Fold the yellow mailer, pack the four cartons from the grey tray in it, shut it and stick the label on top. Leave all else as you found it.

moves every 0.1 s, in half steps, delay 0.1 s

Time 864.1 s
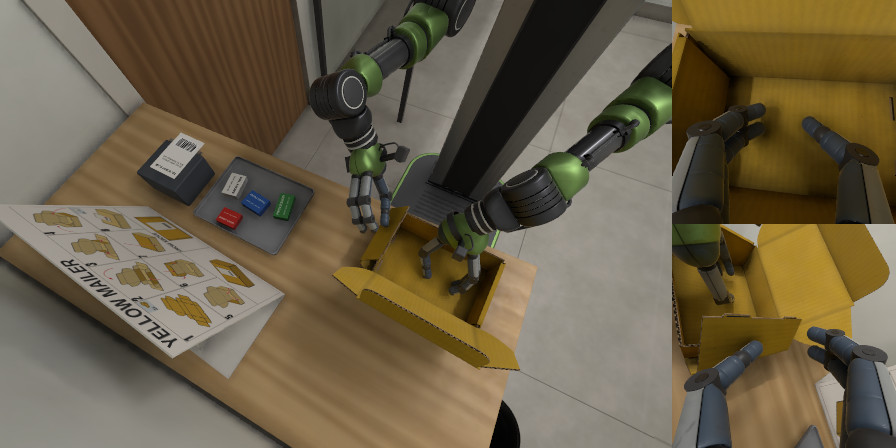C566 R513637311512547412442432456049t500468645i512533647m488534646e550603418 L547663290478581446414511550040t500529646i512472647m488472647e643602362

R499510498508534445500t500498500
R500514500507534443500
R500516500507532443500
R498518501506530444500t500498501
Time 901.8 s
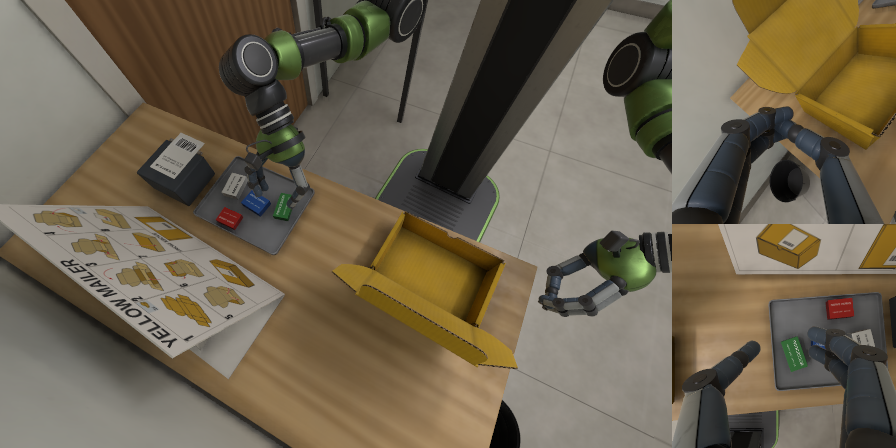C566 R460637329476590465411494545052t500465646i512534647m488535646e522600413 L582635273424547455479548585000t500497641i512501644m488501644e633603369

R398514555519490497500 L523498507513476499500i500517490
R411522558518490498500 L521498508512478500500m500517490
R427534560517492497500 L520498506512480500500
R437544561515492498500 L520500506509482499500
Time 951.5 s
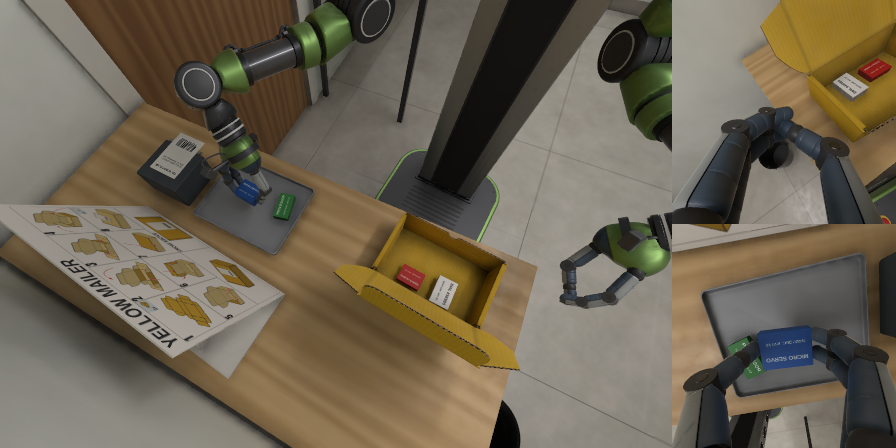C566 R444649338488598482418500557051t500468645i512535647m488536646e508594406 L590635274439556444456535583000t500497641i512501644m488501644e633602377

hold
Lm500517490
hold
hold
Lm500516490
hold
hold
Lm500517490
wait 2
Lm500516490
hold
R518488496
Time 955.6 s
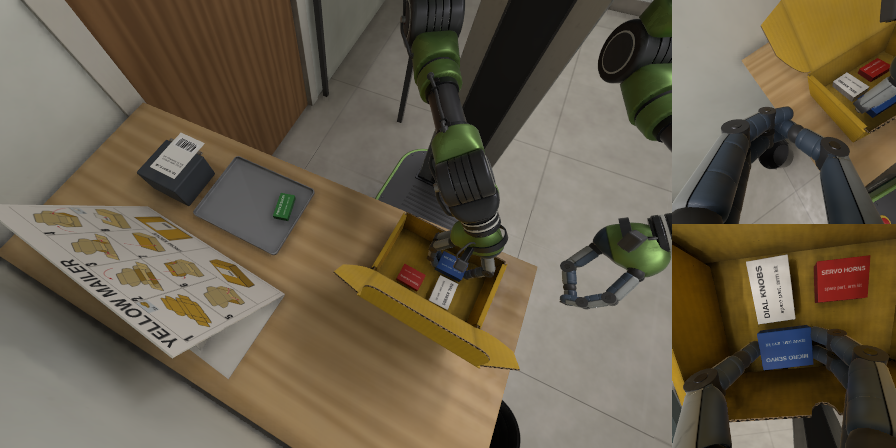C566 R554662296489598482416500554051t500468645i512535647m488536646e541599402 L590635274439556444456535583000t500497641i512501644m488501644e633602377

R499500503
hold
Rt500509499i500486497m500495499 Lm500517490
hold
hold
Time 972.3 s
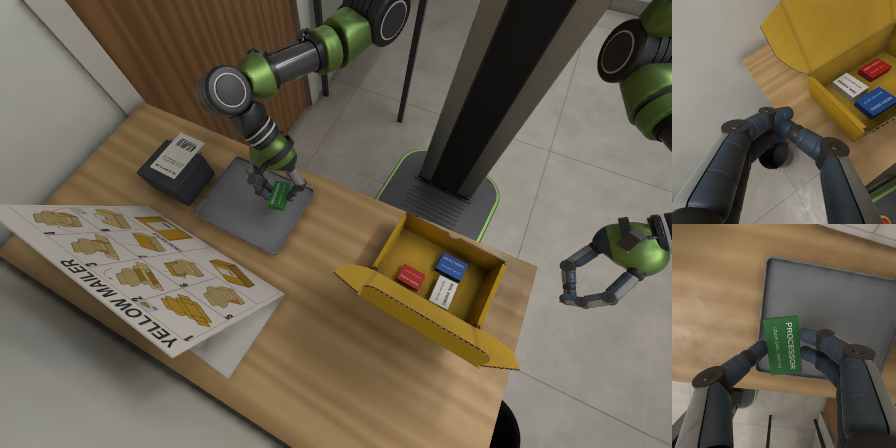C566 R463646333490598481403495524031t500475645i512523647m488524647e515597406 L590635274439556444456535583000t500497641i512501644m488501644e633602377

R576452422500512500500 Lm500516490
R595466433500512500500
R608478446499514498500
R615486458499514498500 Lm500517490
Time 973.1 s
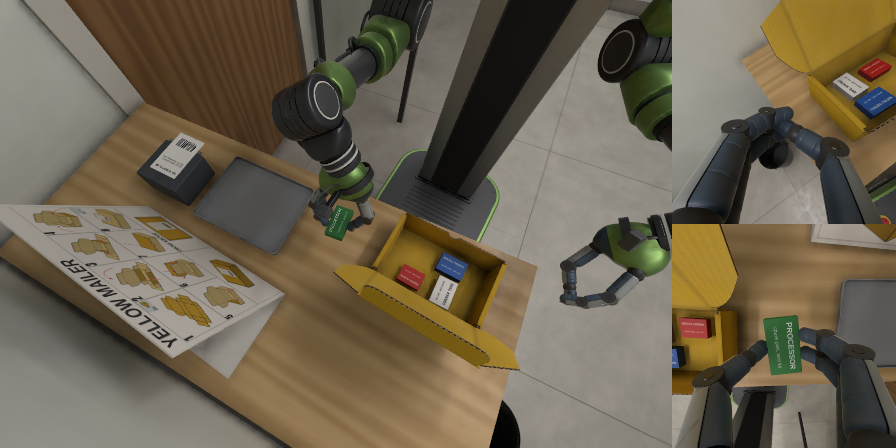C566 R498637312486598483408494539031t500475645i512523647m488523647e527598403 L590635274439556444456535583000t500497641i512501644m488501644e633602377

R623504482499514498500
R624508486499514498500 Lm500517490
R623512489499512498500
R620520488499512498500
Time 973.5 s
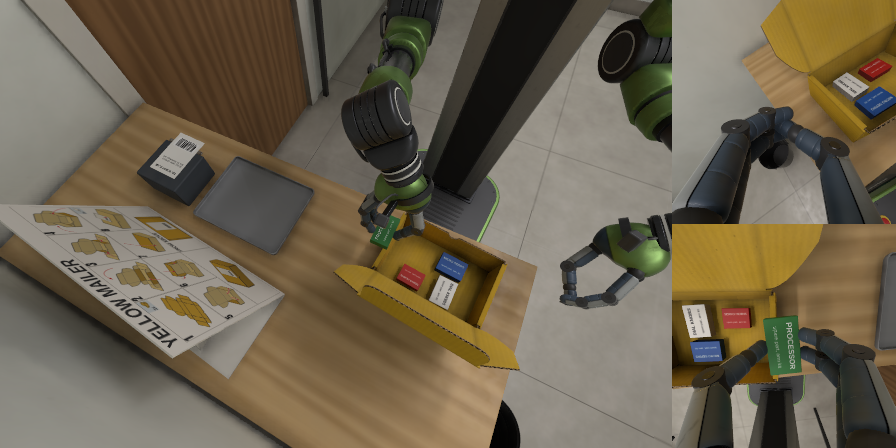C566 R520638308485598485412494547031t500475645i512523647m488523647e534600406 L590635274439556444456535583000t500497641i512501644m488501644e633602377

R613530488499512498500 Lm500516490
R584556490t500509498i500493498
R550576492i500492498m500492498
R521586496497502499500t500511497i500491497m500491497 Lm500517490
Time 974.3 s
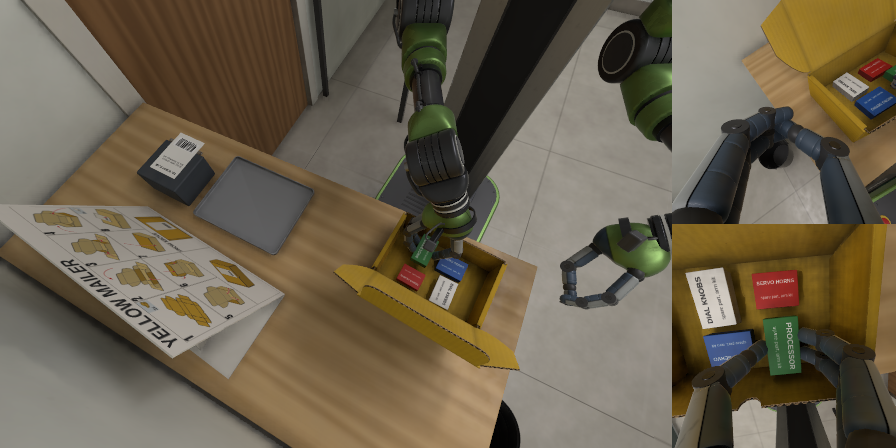C566 R540660305484598485416495553031t500475645i512523646m488523646e539601409 L590635274439556444456535583000t500497641i512501644m488501644e633602377

Rt500507498i500494498m500494498
Lm500517490
hold
Ri500494499m500494499
Lm500516490
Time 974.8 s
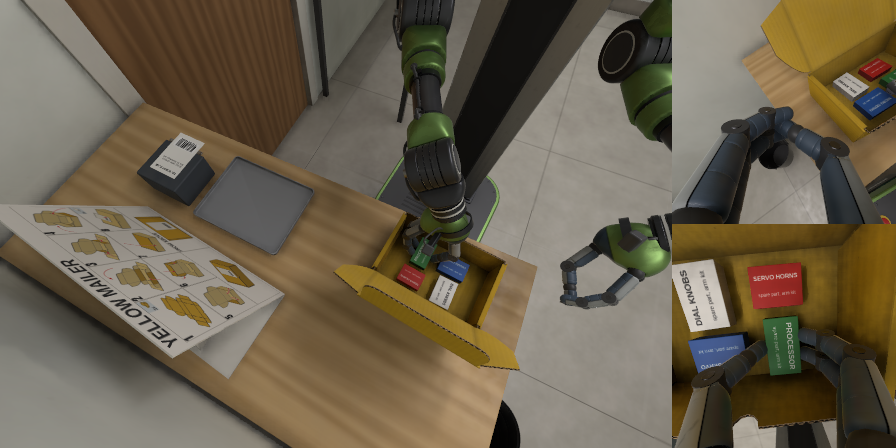C566 R540663305484598485416495553031t500475645i512523646m488523646e539601409 L590635274439556444456535583000t500497641i512501644m488501644e633602377

hold
R498498504
Lm500517490
hold
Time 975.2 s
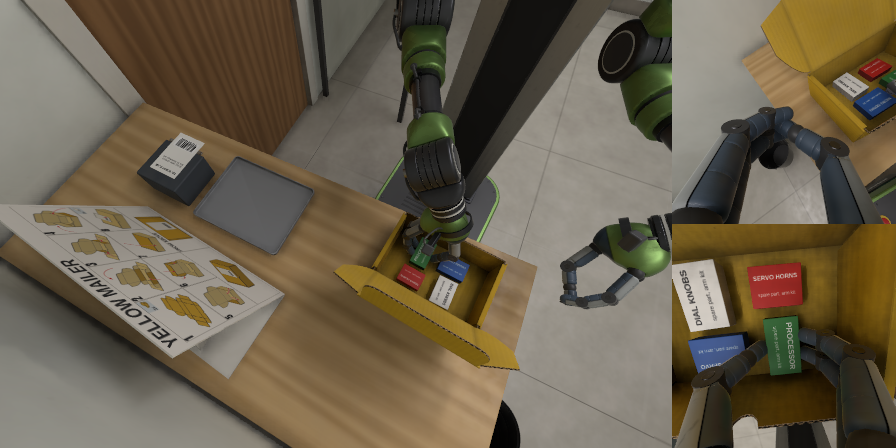C566 R540663305484598485416495553031t500475645i512523646m488523646e539601409 L590635274439556444456535583000t500497641i512501644m488501644e633602377

hold
Lm500516490
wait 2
Lm500517490
Rt500504499i500497499m500497499
Rt500501500i500499500m500499500
Rt500499500i500501500m500501500 Lm500516490
Rt500497500i500503500m500503500
Rt500497500i500504500m500504500
Ri500503500m500503500 Lm500517490
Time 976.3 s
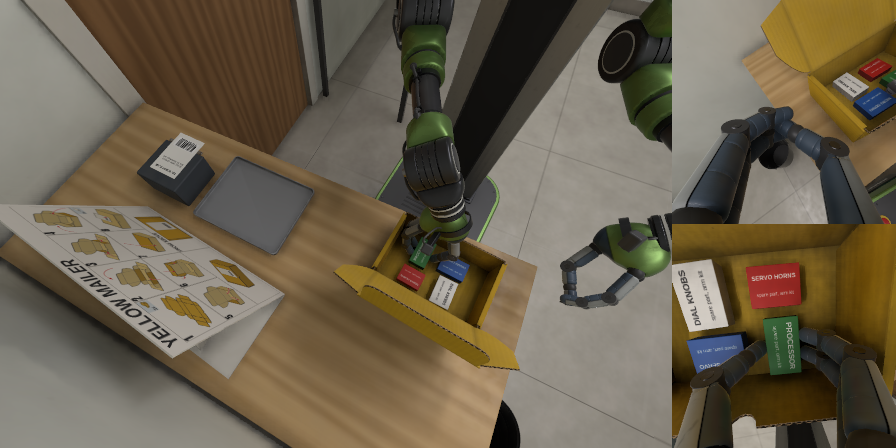C566 R540663305484598485416495553035t500473646i512525647m488525647e539601409 L590635274439556444456535583000t500497641i512501644m488501644e633602377

hold
Ri500501500m500501500
Lm500516490
hold
hold
Lm500517490
hold
hold
Lm500516490
hold
hold
Lm500517490
hold
hold
Lm500516490
hold
hold
Lm500517490
hold
hold
Lm500516490
hold
hold
Lm500517490
hold
hold
Lm500516490
hold
hold
Lm500517490
hold
hold
Lm500516490
hold
hold
Lm500517490
hold
hold
Lm500516490
hold
hold
Lm500517490
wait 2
R499466503 Lm500516490
R499432503
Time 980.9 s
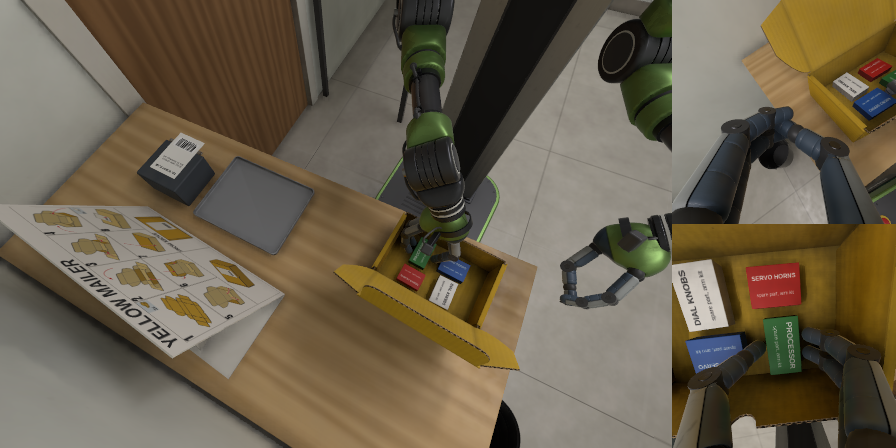C566 R540663305484598485416495553040t500471646i512528647m488528647e539601409 L590635274439556444456535583000t500497641i512501644m488501644e633602377

R500400500
R498392504498500501500 Lm500517490
R483396515492500503500
R464410532485500507500
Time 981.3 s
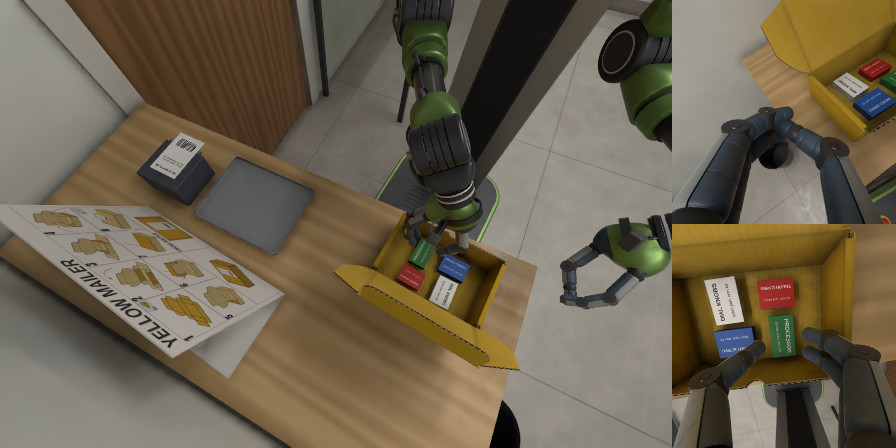C566 R540648305484598485415495553040t500471646i512528647m488528647e539601409 L590635274439556444456535583000t500497641i512501644m488501644e633602377

R441434553475500513500 Lm500516490
R425454568468500517500
R416472577462500519500
R412482579461498520500 Lm500517490
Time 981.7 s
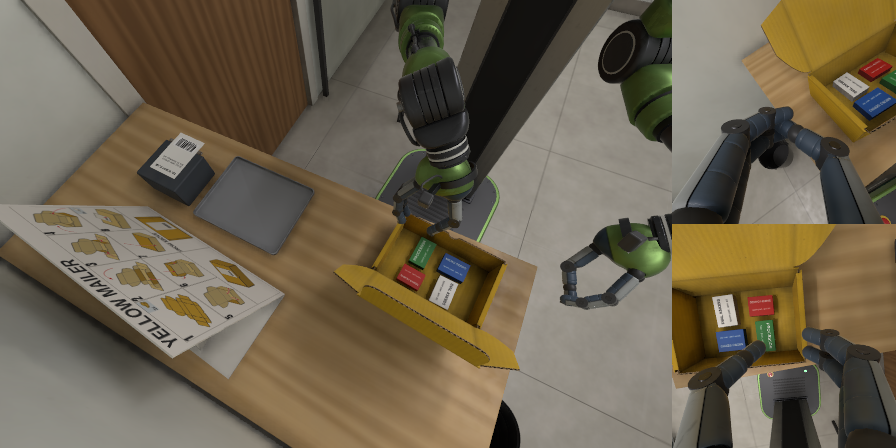C566 R531635312478593472416497554040t500471646i512528647m488528647e539602421 L590635274439556444456535583000t500497641i512501644m488501644e633602377

R410492578459498521500
R414496573462500519500
R440498552474502514500 Lm500516490
hold
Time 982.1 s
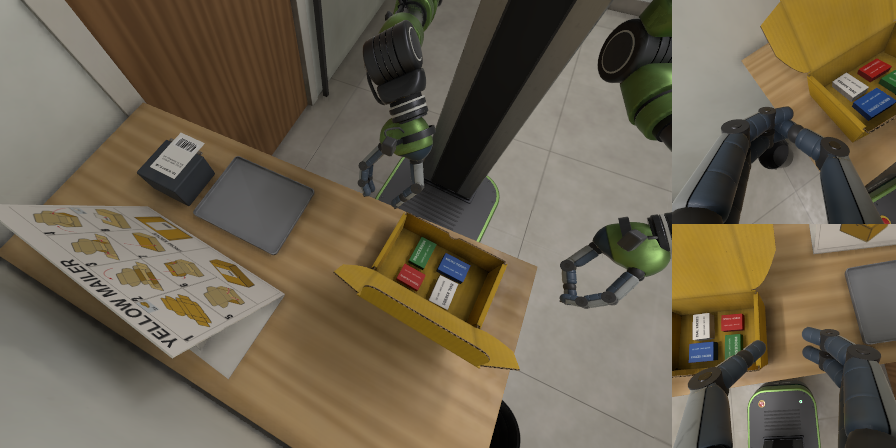C566 R514632326469581450415500553040t500471646i512528647m488528647e545601443 L590635274439556444456535583000t500497641i512501644m488501644e633602377

hold
Lm500517490
hold
hold
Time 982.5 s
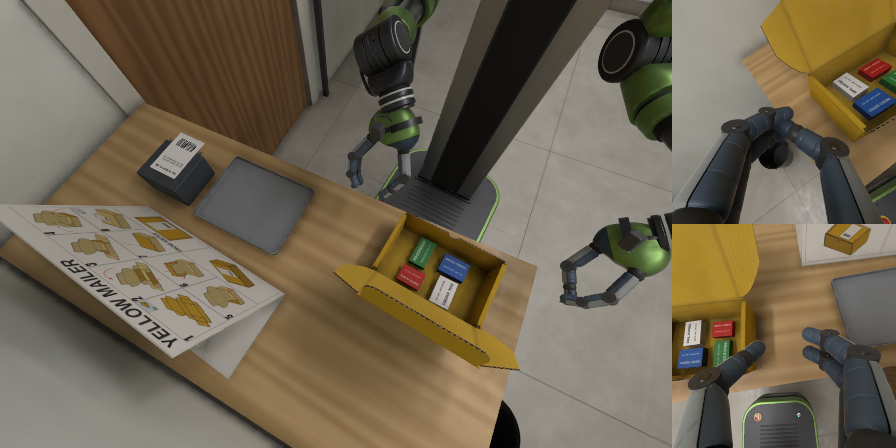C566 R511632328466577446416500554040t500471646i512528647m488528647e548600447 L590635274439556444456535583000t500497641i512501644m488501644e633602377

Lm500516490
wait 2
Lm500517490
L501498502
R499490503e500490500 L501488502e501490502
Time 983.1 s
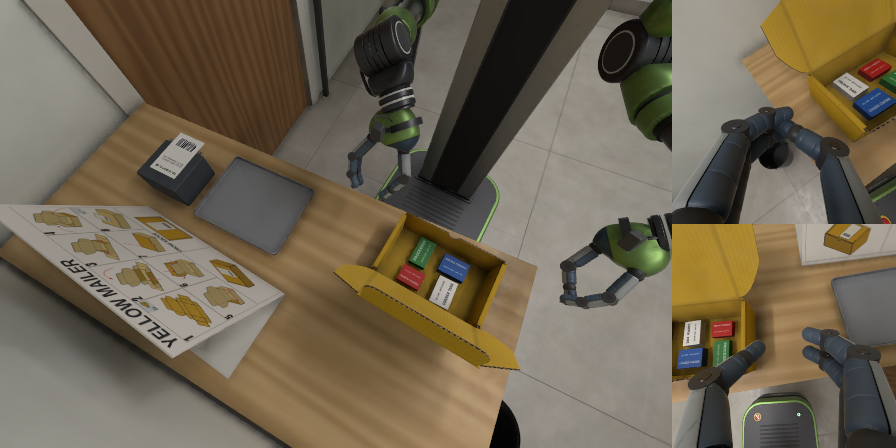C566 R511632328466577446416500554040t500471646i512528647m488528647e548600447 L590635274439556444456535583000t500497641i512501644m488501644e633602377

R499474503e500474500 L501472502m500516490e501474502
R501456502e500458500 L501456502e501458502
R501442502e500450500 L501442502e501450502
R501434502e499448498 L501436502m500517490e500448500
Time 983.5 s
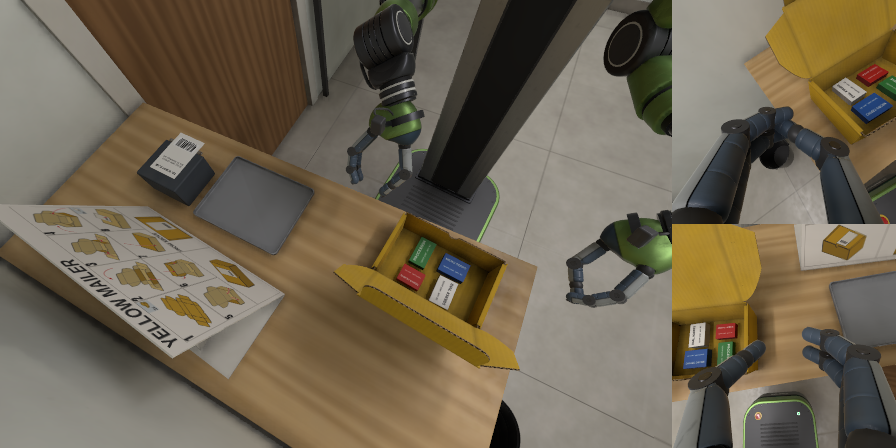C566 R511627328466577446416500554040t500471646i512528647m488528647e548597447 L590630274439556444456535583000t500497641i512501644m488501644e633599377

R501440502e500448500 L499440503e501448502
R501444502e500448500 L499444503e501448502
R501448502e501448502 L501446502m500516490e501448502
R499448503e501448502 L501448502e501448502
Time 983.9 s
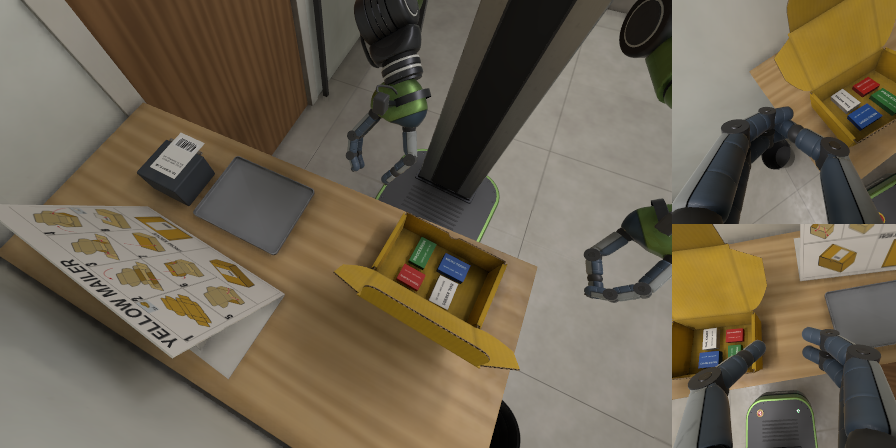C566 R511616328466577446416500554040t500471646i512528647m488528647e548587447 L590619274439556444456535583000t500497641i512501644m488501644e633589377

R499454503e501448502 L501454502e501448502
R499468503e502454503 L501468502m500517490e499454503
R502484503
R502494503 L501494502
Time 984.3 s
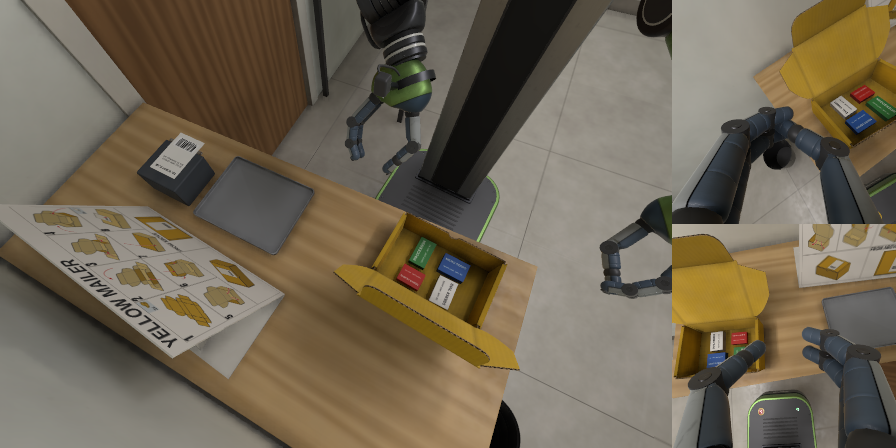C566 R511609328466577446416500554040t500471646i512528647m488528647e548578447 L590612274439556444456535583000t500497641i512501644m488501644e633580377

Lm500516490
hold
hold
Lm500517490
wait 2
Lm500516490
B498507500
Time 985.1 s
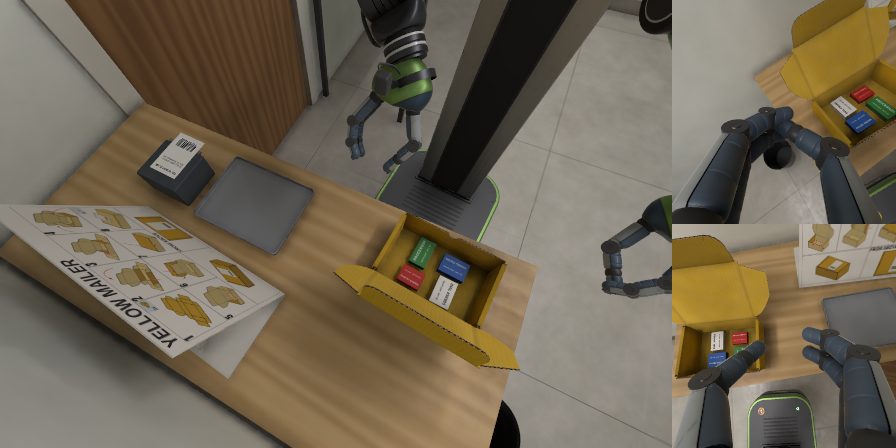C566 R511608328466577446416500554040t500471646i512528647m488528647e548577447 L590611274439556444456535583000t500497641i512501644m488501644e633579377

B495520500
Lm500517490 B492534500
B490541501
B490540501
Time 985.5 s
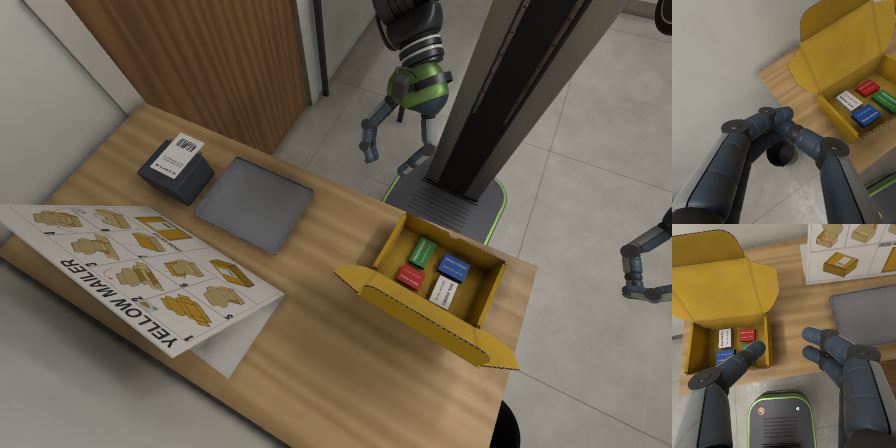C566 R519609326466577446416501554040t500471646i512528647m488528647e556577445 L599611271439556444457536583000t500497641i512501644m488501644e641579374

Lm500516490 B492530500
B496514500
hold
Lm500517490
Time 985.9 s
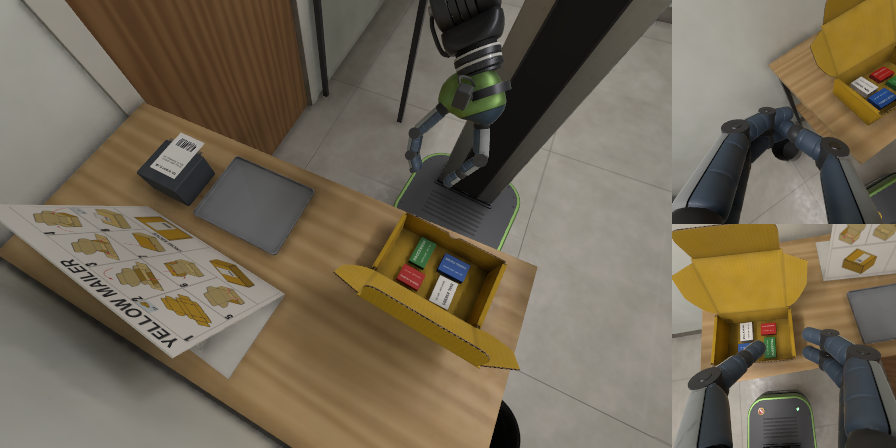C566 R534608321465576446416499554040t500471646i512528647m488528647e568577441 L614612267438556444456534583000t500497641i512501644m488501644e654579370

hold
hold
Lm500516490
hold
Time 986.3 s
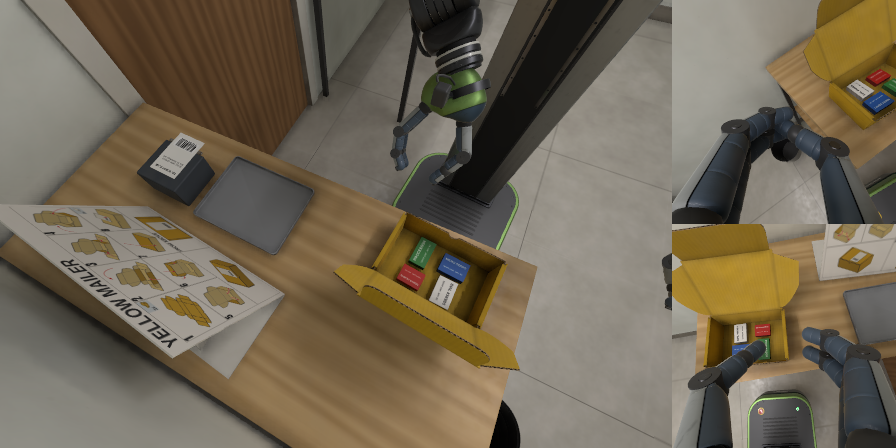C566 R529609322466577446416501554040t500471646i512528647m488528647e567577441 L609611268439556444457535583000t500497641i512501644m488501644e653579370

hold
Lm500517490
hold
hold
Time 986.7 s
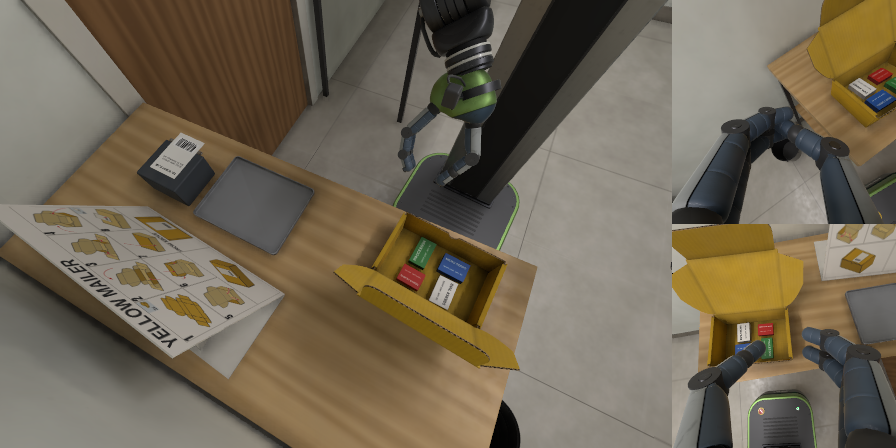C566 R532608322466577446416500554040t500471646i512528647m488528647e568577441 L611611267439556444456535583000t500497641i512501644m488501644e653579370

Lm500516490
hold
hold
Lm500517490
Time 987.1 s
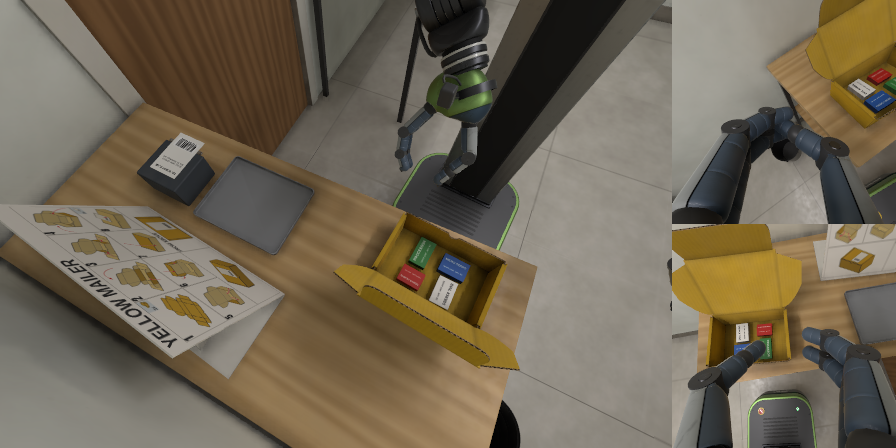C566 R531608322466577446416500554040t500471646i512528647m488528647e568577441 L610611268439556444456535583000t500497641i512501644m488501644e653579370

hold
hold
Lm500516490
hold
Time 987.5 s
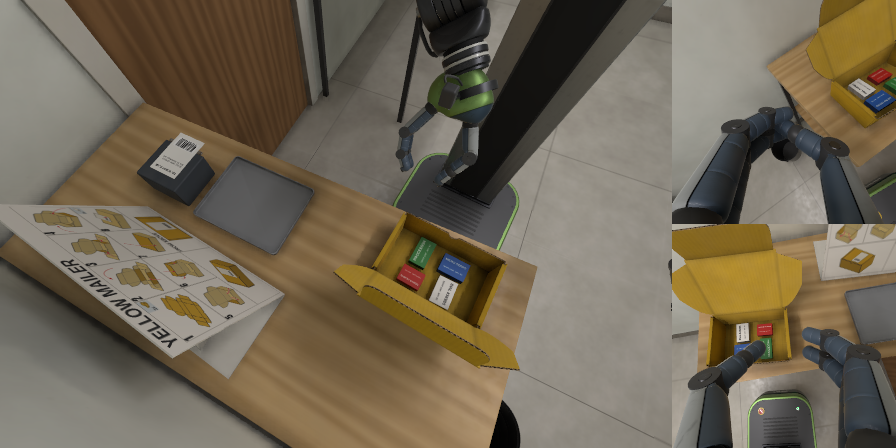C566 R531608322466577446416500554040t500471646i512528647m488528647e568577441 L611611268439556444456535583000t500497641i512501644m488501644e653579370

hold
Lm500517490
hold
hold
Lm500516490
hold
hold
Lm500517490
hold
hold
Lm500516490
hold
hold
Lm500517490
hold
hold
Lm500516490
hold
hold
Lm500517490
hold
hold
Lm500516490
hold
hold
Lm500517490
hold
hold
Lm500516490
hold
hold
Lm500517490
hold
hold
Lm500516490
hold
hold
Lm500517490
hold
hold
Lm500516490
hold
hold
Lm500517490
hold
hold
Lm500516490
hold
hold
Lm500517490
hold
hold
Lm500516490
hold
hold
Lm500517490
hold
hold
Lm500516490
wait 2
Lm500517490
hold
R485508491494494499500 L476504499505494504500t500485489i500513492m500513492
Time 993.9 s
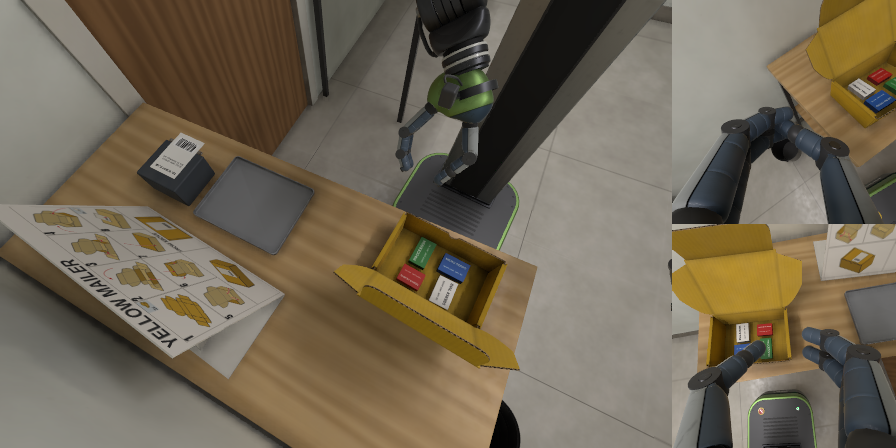C566 R531608322466577446416500554040t500471646i512528647m488528647e568577441 L611611268439556444456535583000t500497641i512501644m488501644e653579370

R457526468486484492500 L435516494515484512500t500502499i500497499m500497499
R429540450478476488500 L395526488523476518500t500523504i500481502m500480502
R415546440473472486500 L377530485528472522500t500525505i500475503m500474503
R410546439470470486500 L370530485530472521500t500527505i500475503m500475503
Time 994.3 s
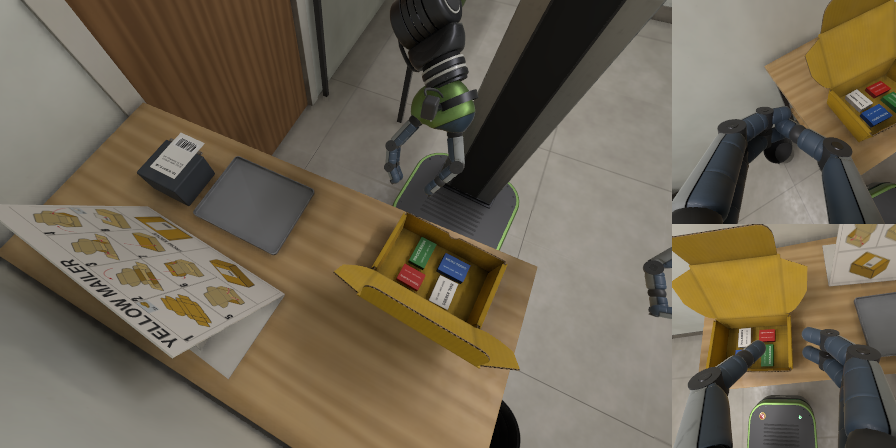C566 R525612317473574438412507546040t500471646i512528647m488528647e567578434 L601614266440557443448526581000t500500640i512498643m488498643e654579369

R411546437470470486500 L370532485531470523500t500518503
R412546439471470488500 L371530486529470524500i500492500
R413546441471472488500 L374530487529470524500t500504500m500497500
R430536452476478489500 L398524491523476518500
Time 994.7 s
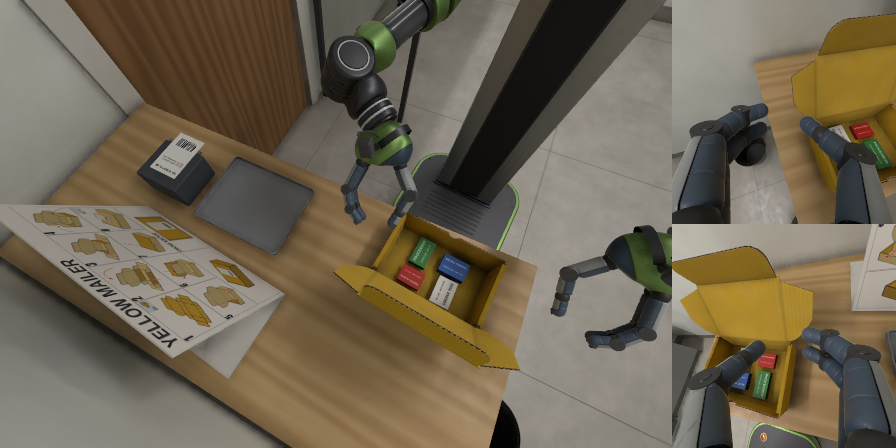C566 R509621305493562422406522526040t500471646i512528647m488528647e555579416 L578620263443560444432503573037t500528646i512474647m488474646e653579362

R460518473 L440514495515486512500
R487506491496494498500
hold
R505496504 L505496504
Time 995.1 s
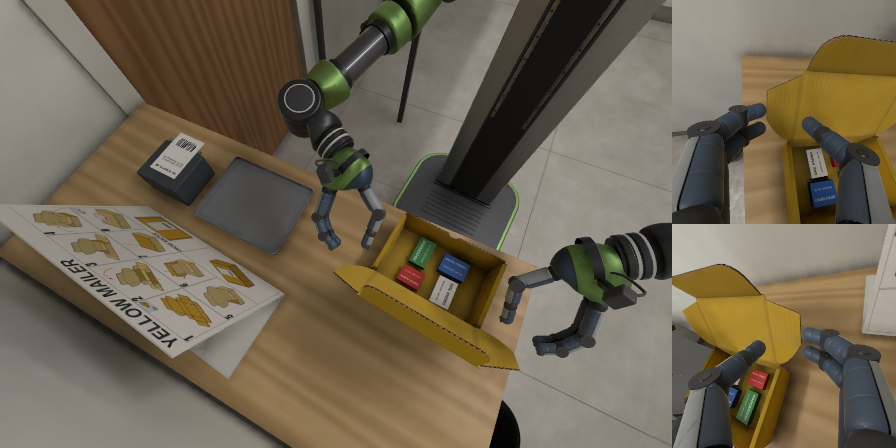C566 R500626298504554416405529514040t500471646i512528647m488528647e542576405 L564623261444561444424490565039t500529645i512472646m488472647e650579357

hold
hold
hold
R502502499 L499500498
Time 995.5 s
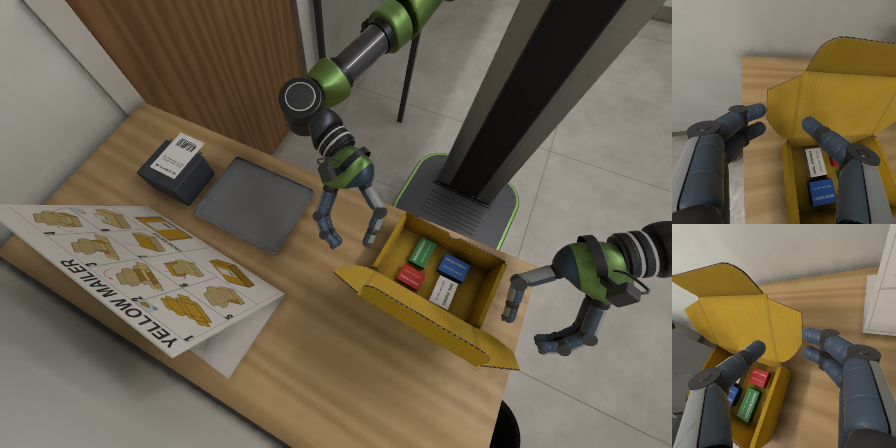C566 R500625299504554416405529514040t500471646i512528647m488528647e542576405 L565623262444561444425490565039t500529645i512472646m488472647e650579357

hold
hold
L503498501
hold
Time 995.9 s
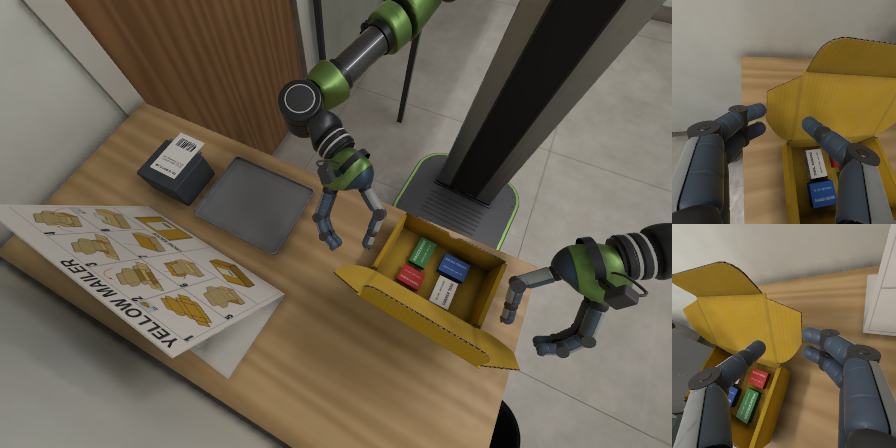C566 R500626298504554416405529514040t500471646i512528647m488528647e542576404 L564623261444561444425490565039t500529645i512472646m488472647e650579356

hold
R490516480502506503500 L497516476
R480530461503508505500 L492532453
R483538447503510505500 L481540443
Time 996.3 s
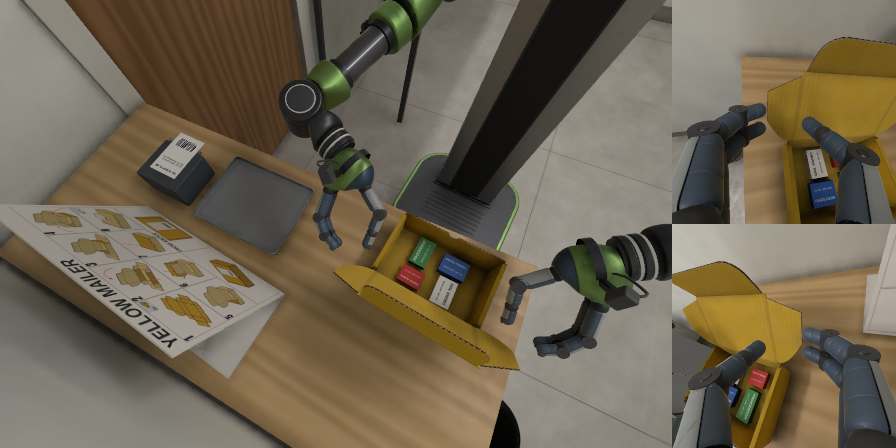C566 R500626297503554416405528515040t500471646i512528647m488528647e541575404 L564624260444561444425490565039t500529645i512472646m488472647e649579355

R495534447503508505500 L470540453
R520522452 L456530478
R538508462505504504500 L450518503
R543498478514516508500 L460504518504500495500
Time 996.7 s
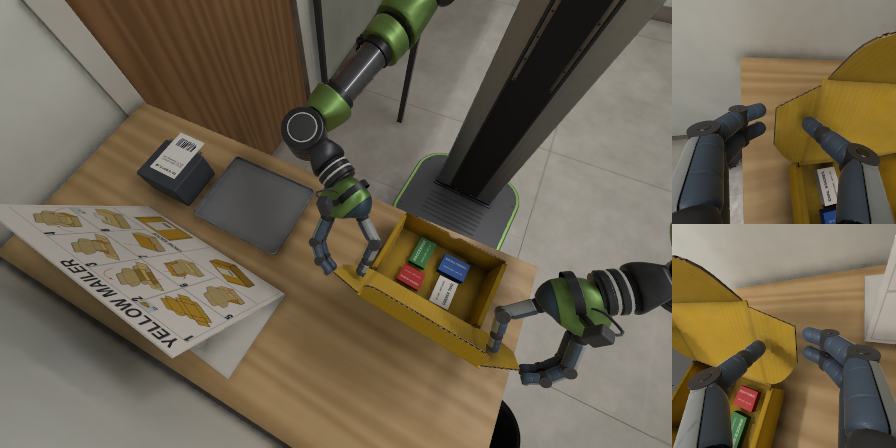C566 R498633287498556417405525520040t500471646i512528647m488528647e537573397 L559631251444561444425489565039t500529645i512472646m488472647e644577345

R537492491526528515500 L477496517510500489500
R528488499533538519500 L489494512513496483500
R523486500536542520500m500499500 L492492510512490478500
R520486497535542518500t500501500 L491492513508476471500
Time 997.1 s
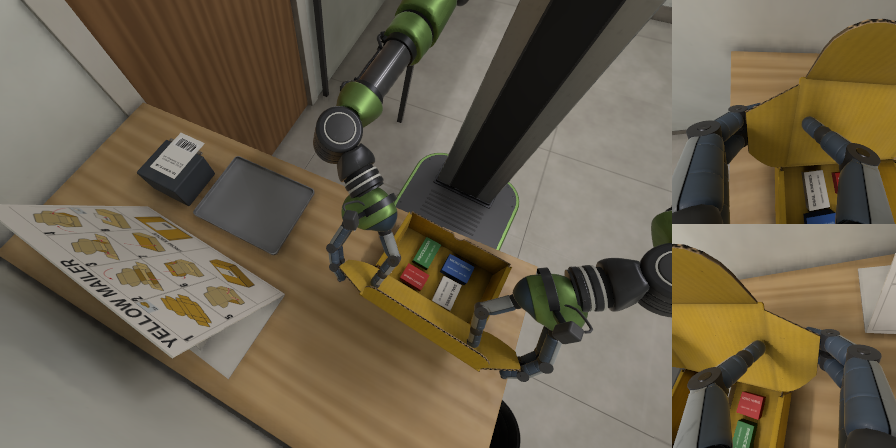C566 R504633285482566427408514535041t500471646i512528647m488529647e545575401 L553632254448566447424491564040t500529645i512472646m488472647e641576343

R521486496533540515500i500499500 L489492516505466466500
R526484496534536509500m500497499 L486486523508462464500
R531480497535530499500i500498500m500496499 L483480529513468468500m500502500
R535480499523506488500t500499500 L482478532521494485500
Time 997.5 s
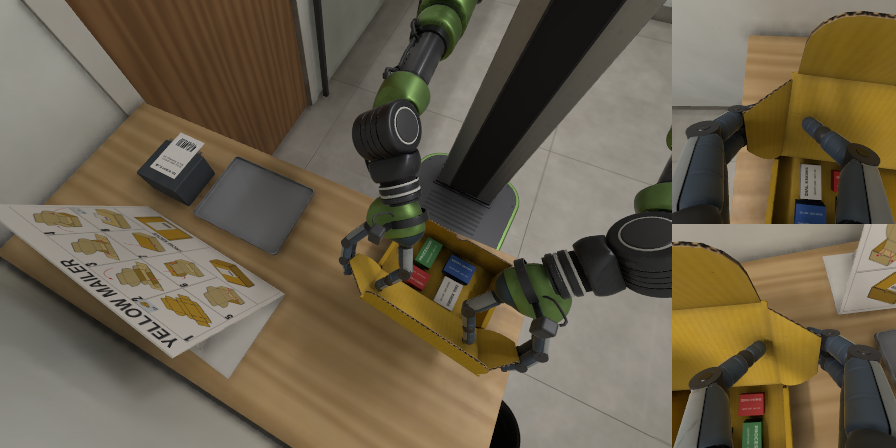C566 R508631285460577450419496558040t500472645i512529647m488530647e551576401 L552631256471577443413504550040t500529645i512471646m488471647e639576345

R533482500508484479500i500499500m500495499 L487482532523518502500i500501500m500504499
R525488503500478481500 L492488524518522510500m500506499
R513490501498486489500m500494499 Li500502500
Lm500506499
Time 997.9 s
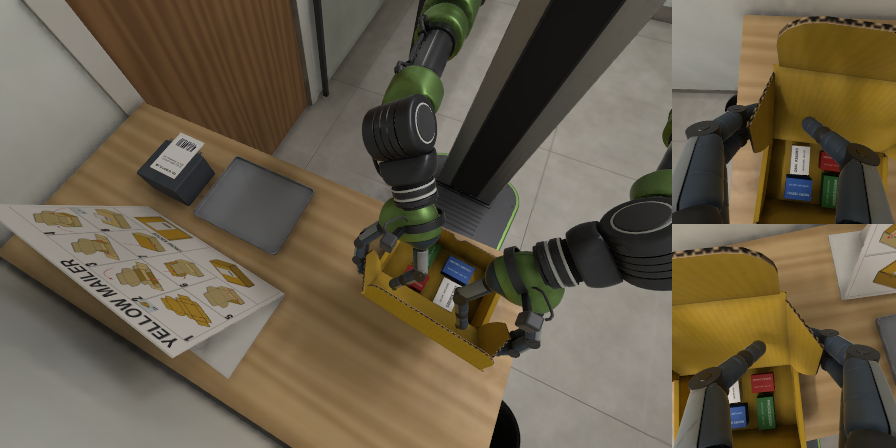C566 R513628285469584456417498556041t500471645i512528647m488531647e550576399 L550628261474585454415502552041t500529645i512471647m488469647e636575343

R503498501m500493499 Li500503500m500506499
Rm500493499 Lm500506499
Rm500492499 Li500503500m500506499
Li500503500m500506499
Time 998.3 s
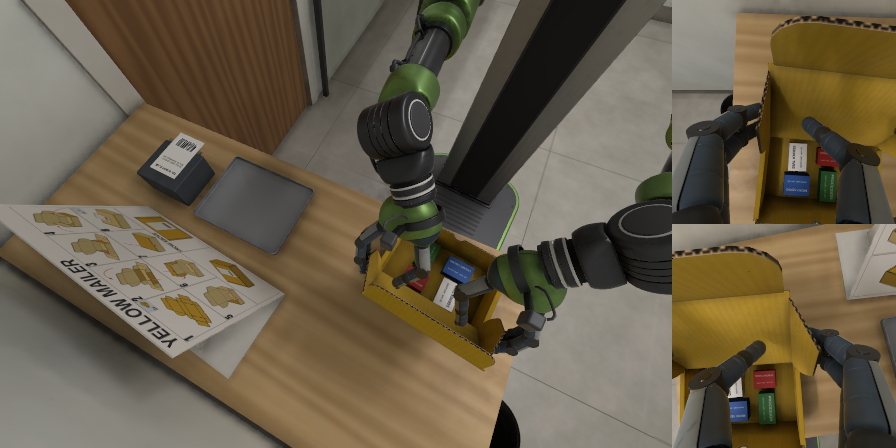C566 R514628285471585456416499554040t500471645i512528647m488529647e550576398 L549628262472585455415500553040t500529645i512471647m488471647e636575343

hold
Rt500501500i500499500 Li500503500
Rt500505500i500494500m500498500 Lt500495500i500501499m500502499
Rm500499500 Lm500501499
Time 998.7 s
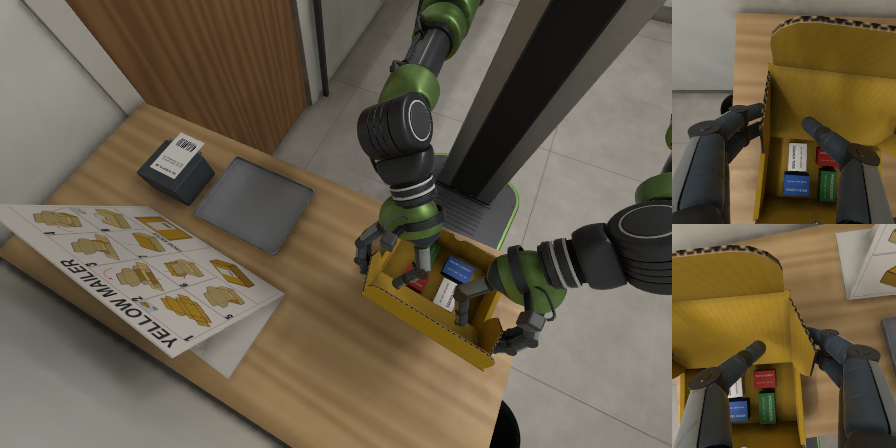C566 R514628285471585456416499554039t500471645i512528647m488528647e550576398 L549628262472585455415500553039t500529645i512472647m488473647e636575343

Rt500505500i500494500m500499500
Rt500505500i500500499m500499499 Lt500496500i500501500m500501500
Rt500505500i500500499 Lt500496500i500500501m500501500
Rt500505500 Lt500496500i500500501m500501500
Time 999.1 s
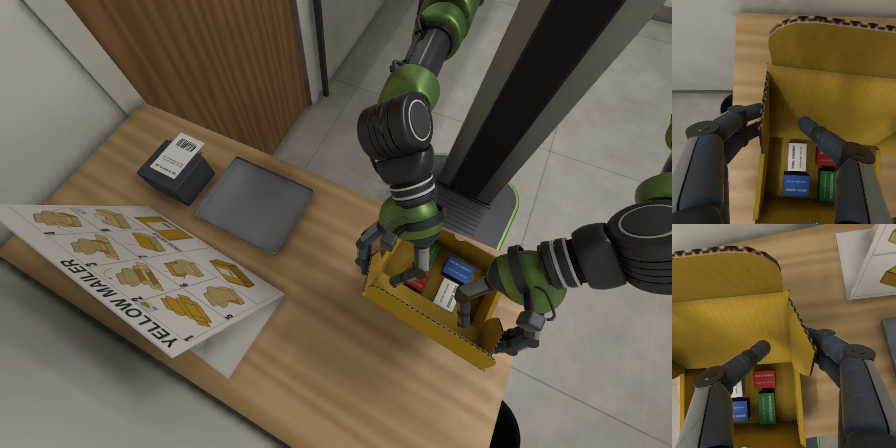C566 R514628285471585456416499554033t500477645i512525647m488528647e550575398 L549628262472585455415500553035t500524645i512471646m488471647e636575343

Rt500505500m500499500 Lt500496500i500501500m500501500
Rt500505500i500499500m500499500 Lt500496500
Rt500505500 L501498502t500496500i500501499
Rt500505500i500499500m500499500 Lt500496500
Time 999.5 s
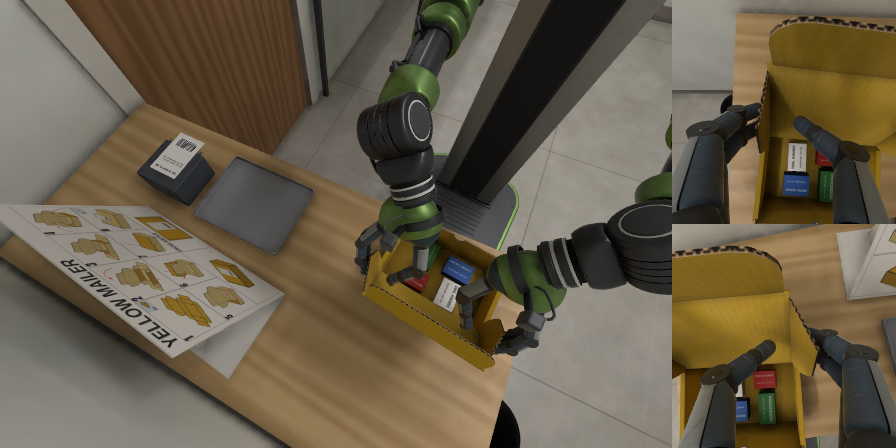C566 R514628285471585456416500554028t500483645i512527647m488530647e550575398 L549628262472585455415500553032t500519645i512470647m488470647e636575343

Rt500505500 Lt500496500
Rt500505500 Lt500496500
Rt500505500 Lt500496500i500501500
R501498502t500505500 Lt500496500
